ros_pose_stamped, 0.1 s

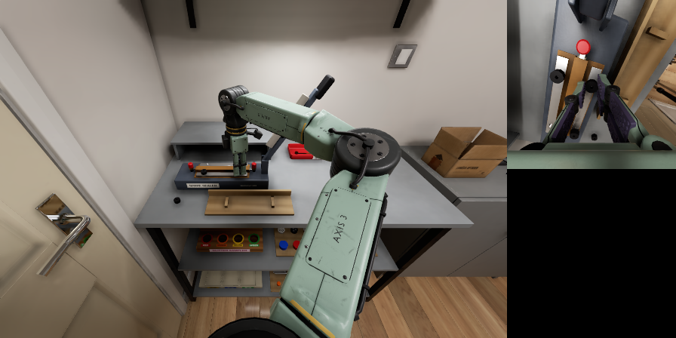R 772 59 91, 0 0 -100, -95 -31 0, 19. Base. Head 0 38. Camera 242 1 510, 78 1 -62, 1 -100 0
pose: {position: {x: 0.7723, y: 0.0586, z: 0.0914}, orientation: {x: 0.809, y: -0.587, z: -0.001, w: 0.000}}
gripper: {position: 0.0195}
base: {forward: 0.0000, left: 0.0000, turn_left: 0.000}
head: {pan: 0.008, tilt: 0.671}

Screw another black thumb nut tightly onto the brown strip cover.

pose: {position: {x: 0.7723, y: 0.0587, z: 0.0914}, orientation: {x: 0.723, y: -0.691, z: -0.001, w: 0.000}}
gripper: {position: 0.0000}
base: {forward: 0.0001, left: -0.0001, turn_left: 0.000}
